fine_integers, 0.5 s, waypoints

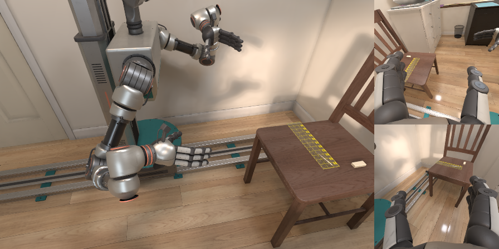R 259 -491 702, 80 51 -32, 56 -82 10, 126, tips 0 -75 145, 23 74 147, 0 74 147, -23 74 147. L 426 -91 851, 37 -87 -33, -93 -33 -17, 126, tips 0 76 145, 23 -74 147, 0 -74 147, -23 -74 147. Base. Camera 241 -986 1221, 1 76 -65, 100 -4 -3
25876,-49061,70224,-22298,-7786,-16450,12610,0,-7528,14510,2303,7361,14675,0,7361,14675,-2303,7361,14675,42556,-9086,85099,17075,-13707,13774,12610,0,7576,14485,2303,-7410,14652,0,-7410,14652,-2303,-7410,14652,0,0,0

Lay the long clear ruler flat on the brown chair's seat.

25869,-49066,70221,-22292,-7788,-16451,12610,0,-7528,14510,2303,7360,14675,0,7360,14675,-2303,7360,14675,42532,-9092,85109,17078,-13708,13779,12610,0,7576,14485,2303,-7410,14652,0,-7410,14652,-2303,-7410,14652,-809,-109,-2677
